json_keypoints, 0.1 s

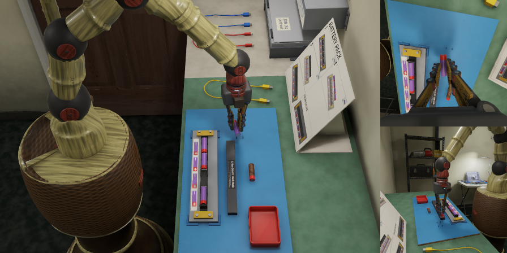R 528 156 90, 0 0 -100, 97 25 0, 16. Camera 557 -970 1320, -11 67 -74, 99 10 -6
{"arm": {"points": [528.1, 156.3, 210.2, 511.0, 151.9, 90.2, 545.8, 160.8, 90.3]}}

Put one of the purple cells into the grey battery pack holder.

{"arm": {"points": [514.4, 127.5, 213.7, 506.3, 122.0, 93.7, 522.8, 133.3, 93.8]}}
